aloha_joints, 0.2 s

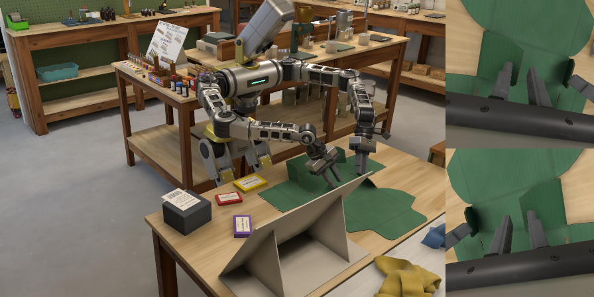R joints 81 24 -84 67 83 -57 48, 631 -62 67, 38 38 -84, -1 -91 -42, 23. L joints 90 25 -100 66 98 -49 44, 633 75 67, 37 -39 -84, -1 -91 41, 23. Torso joints 374. Base. Camera 1436 -1091 842, -74 50 -46, 57 82 -1
[1.576, 0.430, -1.745, 1.156, 1.707, -0.850, 0.767, 0.21, 1.422, 0.411, -1.461, 1.168, 1.448, -0.994, 0.842, 0.21, 0.374, 0.000, 0.000, 0.000]

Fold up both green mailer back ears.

[1.515, 0.414, -1.720, 1.126, 1.721, -0.797, 0.742, 0.21, 1.370, 0.394, -1.446, 1.145, 1.453, -0.932, 0.828, 0.21, 0.374, 0.000, 0.000, 0.000]
